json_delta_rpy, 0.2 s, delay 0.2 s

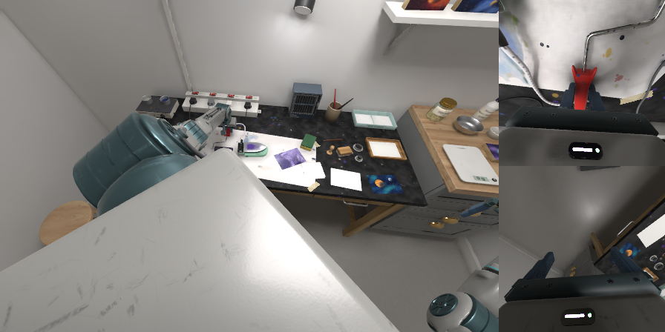R 725 -239 305, 0 0 -100, 0 100 0, 110. L 494 777 21, 22 22 -95, -70 71 0, 24. Camera 99 59 849, 34 44 -83, 79 -61 0

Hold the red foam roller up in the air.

{"right": {"position": {"x": 0.3, "y": 12.3, "z": -9.9}, "rotation": {"roll": 3.2, "pitch": 0.4, "yaw": 1.7}, "grip": 0.64}, "left": {"position": {"x": 0.3, "y": -0.1, "z": 37.6}, "grip": 0.00}}
